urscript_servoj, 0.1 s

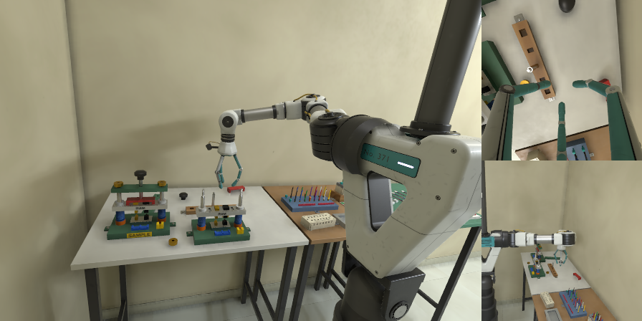R joints 73 121 -85 102 -86 78 -61, 196 -651 108, -5 -4 -100, -74 -67 6, 54, tips 0 -34 200, 28 17 199, -28 16 200. Torso joints 359. Base. Camera 445 305 515, -30 -91 -28, -96 28 10
servoj([1.2730, 2.1046, -1.4883, 1.7730, -1.5052, 1.3677, -1.0663])
rq_move(177)
set_thumb([0.000, -0.034, 0.200])
set_index([0.028, 0.017, 0.199])
set_middle([-0.028, 0.016, 0.200])
set_torso([0.359])
set_base([0.000, 0.000, 0.0000])

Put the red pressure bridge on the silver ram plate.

servoj([1.2821, 2.1393, -1.5343, 1.6810, -1.5274, 1.3190, -1.5714])
set_middle([-0.029, 0.016, 0.200])
set_base([0.000, 0.000, 0.0002])
